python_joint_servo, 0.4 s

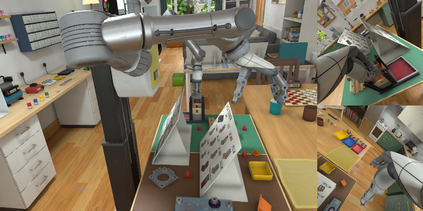R joints 65 110 -58 117 -85 55 -154, 496 -402 490, 0 0 -100, 100 8 0, 104, tips 9 -10 133, 25 112 135, 6 113 135, -11 113 131. L joints 54 105 -98 123 144 -37 -107, 296 432 186, -1 -9 -100, -3 100 -9, 0, tips 17 -42 134, 26 -58 135, 7 -58 135, -11 -46 60. Torso joints 862. Base. Camera 340 -1064 769, -18 90 -40, 98 16 -8
right.servo_j([1.142, 1.921, -1.008, 2.044, -1.486, 0.957, -2.689])
right.gripper.move(0.104)
right.move_thumb(0.009, -0.010, 0.133)
right.move_index(0.025, 0.112, 0.135)
right.move_middle(0.006, 0.113, 0.135)
right.move_ring(-0.011, 0.113, 0.131)
left.servo_j([0.938, 1.830, -1.706, 2.145, 2.517, -0.650, -1.867])
left.gripper.move(0.000)
left.move_thumb(0.017, -0.042, 0.134)
left.move_index(0.026, -0.058, 0.135)
left.move_middle(0.007, -0.058, 0.135)
left.move_ring(-0.011, -0.046, 0.060)
torso.move(0.862)
base.move(0.000, 0.000, 0.000)

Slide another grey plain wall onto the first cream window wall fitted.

right.servo_j([1.141, 1.922, -1.009, 2.045, -1.486, 0.955, -2.689])
right.move_middle(0.007, 0.113, 0.135)
left.servo_j([0.912, 1.763, -1.739, 2.091, 2.545, -0.609, -1.931])
left.move_thumb(0.018, -0.054, 0.130)
left.move_index(0.024, -0.052, 0.133)
left.move_middle(0.006, -0.054, 0.133)
left.move_ring(-0.011, -0.045, 0.061)
